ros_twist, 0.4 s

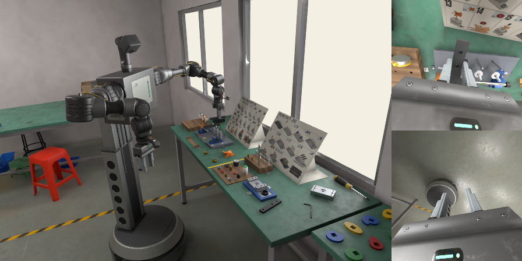R 364 -433 217, 0 0 -100, -17 -98 0, 41. L 456 542 136, 0 0 -100, 52 -85 0, 23. Base. Camera 969 -1398 810, -32 87 -36, 95 32 -7

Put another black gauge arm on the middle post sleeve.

right_twist: {linear: {x: 0.000, y: 0.000, z: 0.000}, angular: {x: 0.00, y: 0.00, z: 0.00}}
right_gripper: {position: 0.041}
left_twist: {linear: {x: 0.009, y: -0.206, z: -0.003}, angular: {x: 0.00, y: 0.02, z: 0.25}}
left_gripper: {position: 0.000}
cmd_vel: {linear: {x: 0.000, y: 0.000}, angular: {z: 0.000}}
